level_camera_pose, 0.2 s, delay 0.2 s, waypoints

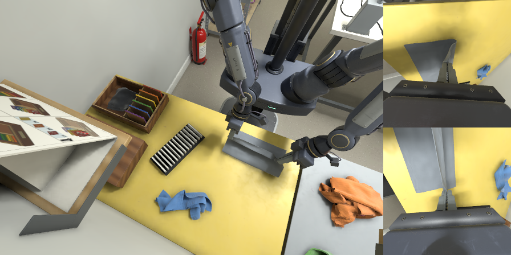R 141 720 290, -15 94 -31, -46 -34 -82, 2. L 330 722 181, -50 86 -9, -46 -35 -82, 2. Base. Camera 801, -4 91 42, 100 4 0
R535680323485594469454466418002 L583681295450586491454465418002 B500500500

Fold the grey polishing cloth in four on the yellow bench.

R539686330482591462454458422000 L586686302447583486454457422004 B500501500
